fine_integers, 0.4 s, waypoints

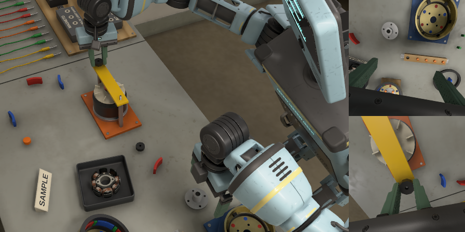R 572 -440 156, 0 0 -100, 100 -7 0, 25. L 486 112 218, 1 -1 -100, 0 100 -1, 110. Base. Camera 810 479 1029, -32 -56 -76, -91 40 9
57246,-44023,15640,-22992,-21408,-29,2490,48630,11170,21771,-7,31345,-91,11000,0,0,0

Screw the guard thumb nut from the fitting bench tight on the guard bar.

57241,-44005,15537,-29444,-11272,87,1022,48644,11191,21769,-7,31347,-94,11000,-3,2,1
